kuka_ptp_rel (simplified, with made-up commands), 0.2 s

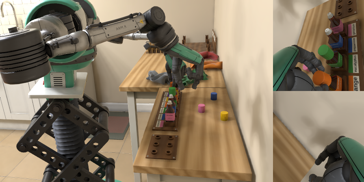R joints 105 100 -93 136 70 -65 40, 404 -330 253, 0 1 -100, 100 0 0, 11, tips 15 29 124, 15 65 126, 6 44 74, -10 40 66, -21 39 60. L joints 59 49 -64 106 83 -60 -29, 452 81 112, -1 0 -100, -25 97 1, 23, tips 15 -27 124, 24 -65 125, 6 -65 126, -9 -40 64, -21 -39 58. Torso joints 264. Camera 199 -1050 524, 7 93 -35, 99 -10 -7

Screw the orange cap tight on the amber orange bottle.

R: PTP_REL {A1 0.01, A2 0.06, A3 0.01, A4 0.06, A5 0.01, A6 -0.01, A7 0.00}
R: GRIP(10.1)
L: PTP_REL {A1 2.06, A2 -4.42, A3 0.19, A4 -7.20, A5 8.14, A6 -8.71, A7 -19.37}
L: GRIP(8.4)
